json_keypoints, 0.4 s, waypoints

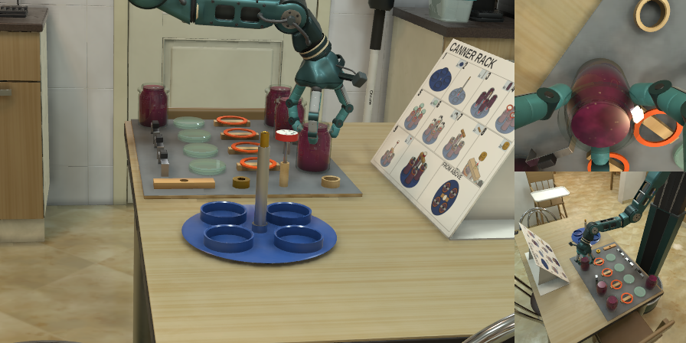R 540 -131 85, 0 0 -100, -100 3 0, 59, tips 0 -37 151, 33 19 152, -33 19 151. Base. Camera -175 -1592 509, 36 88 -30, 93 -36 5
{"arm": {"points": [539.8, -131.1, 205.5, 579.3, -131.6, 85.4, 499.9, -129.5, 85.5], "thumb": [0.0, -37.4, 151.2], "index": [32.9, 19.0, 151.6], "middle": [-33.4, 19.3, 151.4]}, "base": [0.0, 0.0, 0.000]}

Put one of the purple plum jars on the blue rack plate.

{"arm": {"points": [539.1, -136.7, 242.5, 571.8, -137.2, 122.6, 507.1, -135.0, 122.4], "thumb": [0.0, -11.2, 141.1], "index": [-1.8, -0.8, 133.7], "middle": [0.5, -0.7, 134.4]}}
